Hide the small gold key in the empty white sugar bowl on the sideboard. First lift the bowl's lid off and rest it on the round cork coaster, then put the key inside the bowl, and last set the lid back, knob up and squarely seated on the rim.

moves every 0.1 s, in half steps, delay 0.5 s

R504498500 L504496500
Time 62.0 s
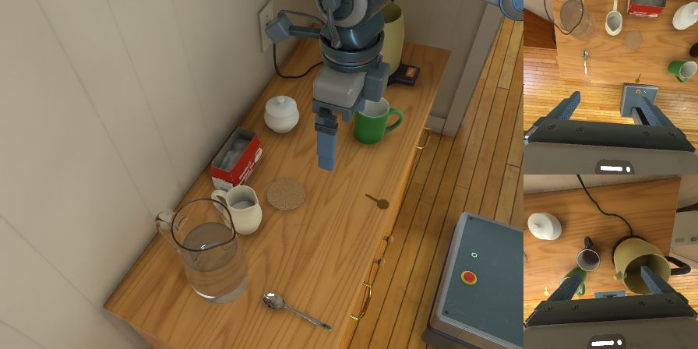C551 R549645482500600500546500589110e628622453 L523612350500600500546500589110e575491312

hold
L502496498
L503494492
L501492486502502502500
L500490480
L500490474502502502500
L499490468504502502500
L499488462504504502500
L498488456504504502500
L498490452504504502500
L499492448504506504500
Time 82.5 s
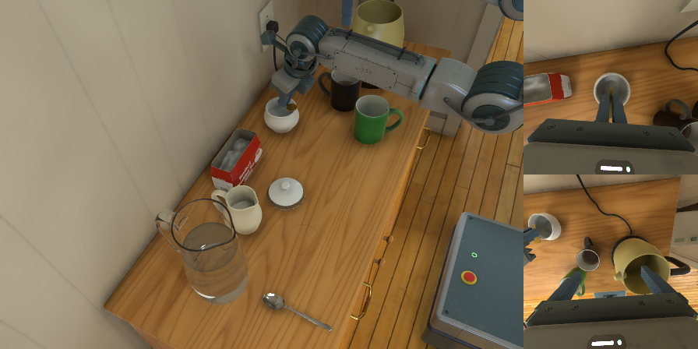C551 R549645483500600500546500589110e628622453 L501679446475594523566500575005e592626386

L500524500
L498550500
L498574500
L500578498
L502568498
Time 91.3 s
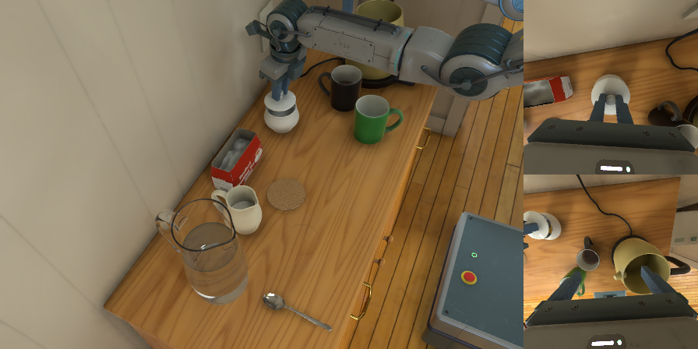C551 R549645483500600500546500589110e628623453 L501675447487598512566500575018e584616391

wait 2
L504508498
L506518499
L506522499
L504518498
L504514498
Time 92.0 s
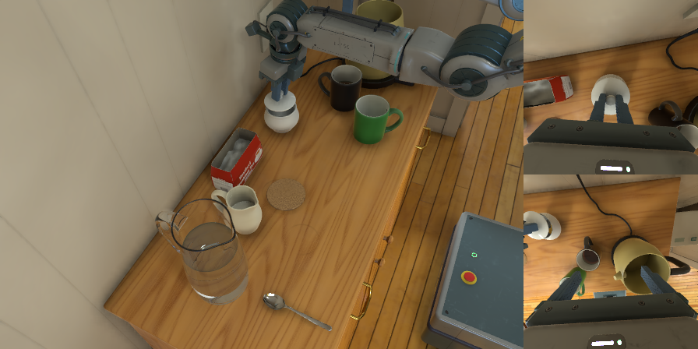C551 R549645483500600500546500589110e628623453 L501675446487598512566500575018e584616390

L504510498
L504506500
hold
hold
hold
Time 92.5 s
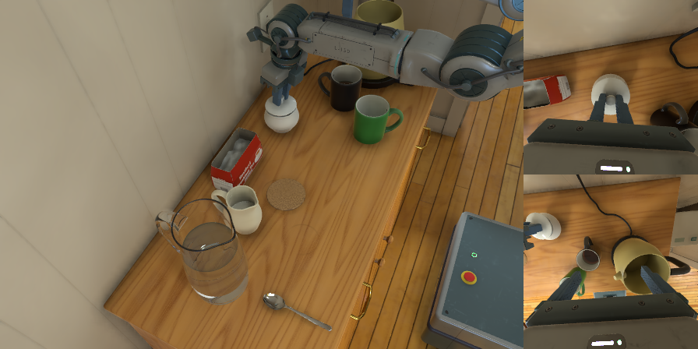C551 R549645483500600500546500589110e628623453 L501680446487598512566500575018e584616390

hold
L502500498500500500526
hold
hold
hold
L502496500
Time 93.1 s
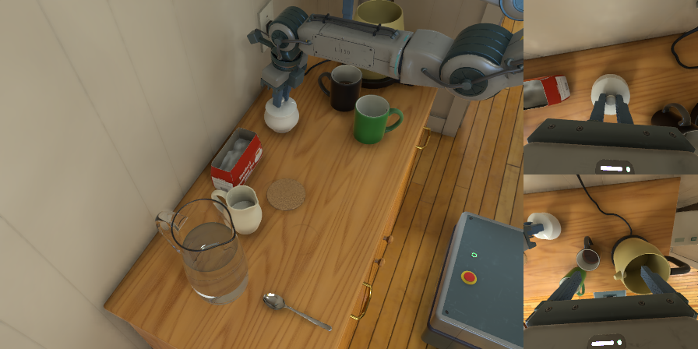C551 R549645483500600500546500589110e628622453 L501680446487598512566500575018e584616390

hold
L504482498
L504460498
L506434499500500500536
L510412499
L523402494
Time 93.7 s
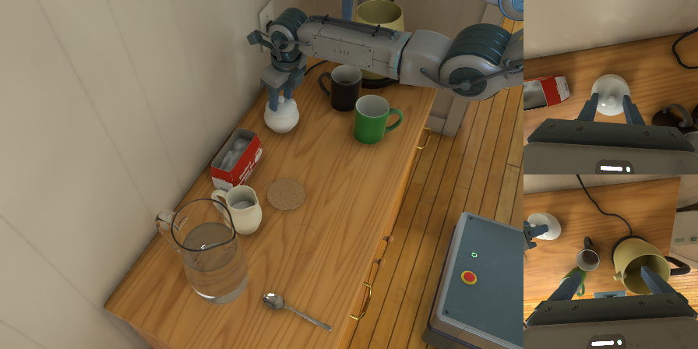C551 R549645483500600500546500589110e628622453 L501681446487598511566500575044e584616390

L539406488
L554422483
L558442481
L550464484
L533480489
